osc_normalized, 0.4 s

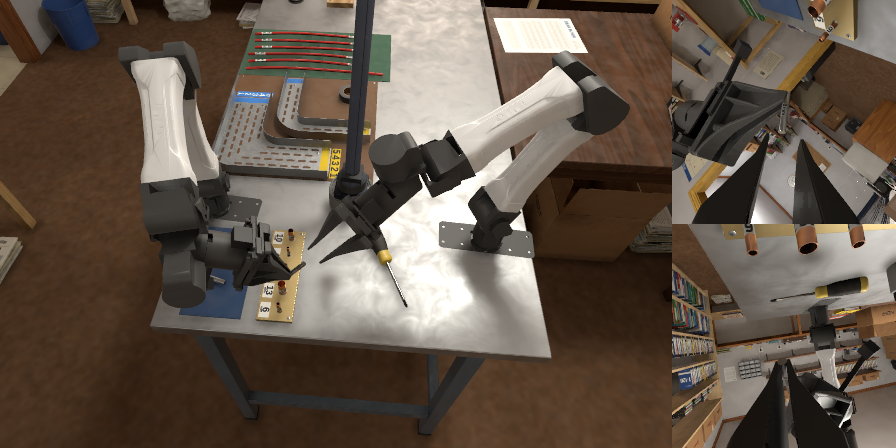R 283 -81 130, -25 87 -43, -96 -29 -2, 7. L 250 -25 164, 68 -66 -32, 47 73 -49, 27. Camera 662 68 814, -59 -9 -80, -15 99 0

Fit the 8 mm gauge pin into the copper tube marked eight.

[0.000, 0.000, 0.000, 0.000, 0.000, 0.000, 1.00, 0.086, -0.103, -0.035, 0.007, 0.009, -0.010, 0.27]
